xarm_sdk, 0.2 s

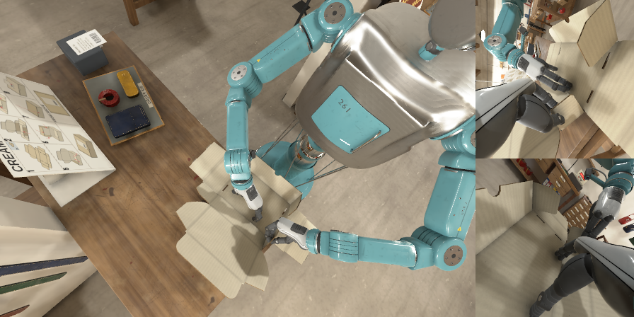R 517 -33 16, 15 0 -99, 5 100 1, 96, tips 15 -12 123, 21 106 124, 7 104 126. L 545 101 69, 50 -2 -86, 1 100 -2, 0, tips 15 -39 124, 21 -51 125, 8 -50 124. Base. Camera 722 -53 822, -35 -14 -93, -71 68 16
right.set_servo_cartesian([517.4, -33.1, 16.3, 179.6, 8.4, 177.0])
right.set_gripper_position(850)
right.move_thumb(15.2, -12.1, 122.7)
right.move_index(21.3, 106.0, 124.0)
right.move_middle(7.2, 103.9, 125.7)
left.set_servo_cartesian([545.2, 100.5, 69.0, -178.9, 30.1, 179.9])
left.set_gripper_position(0)
left.move_thumb(15.4, -39.2, 123.7)
left.move_index(21.3, -51.0, 124.8)
left.move_middle(7.8, -49.9, 123.7)
base.move(0.0, 0.0, 0.0)

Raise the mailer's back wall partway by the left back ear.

right.set_servo_cartesian([519.0, -38.5, 5.3, 182.1, 8.1, 176.2])
right.move_thumb(15.3, -11.9, 122.7)
right.move_index(21.3, 105.9, 124.0)
right.move_middle(2.2, 99.9, 127.7)
left.set_servo_cartesian([530.9, 99.5, 63.0, -178.8, 30.1, 179.9])
left.move_thumb(20.9, -78.0, 100.7)
left.move_index(18.4, -26.6, 110.7)
left.move_middle(4.9, -41.0, 118.8)
